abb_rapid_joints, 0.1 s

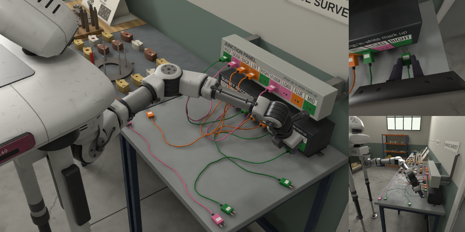R joints -13 94 96 85 -67 -72 -69, 852 -305 49, 50 -8 -86, -16 -99 0, 24. Torso joints 621. Base. Camera -122 -757 941, 54 58 -60, 73 -68 0
MoveAbsJ [-12.6,94.4,96.1,85.3,-66.7,-71.6,-69.2], vmax, fine, tool0;
g_MoveTo 23.8;
Set_torso [620.6];
Set_base [0.0,0.0,0.0];

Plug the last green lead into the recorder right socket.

MoveAbsJ [-12.6,94.3,96.0,84.8,-66.8,-71.5,-68.7], vmax, fine, tool0;
g_MoveTo 0.0;
Set_base [0.2,0.0,0.0];
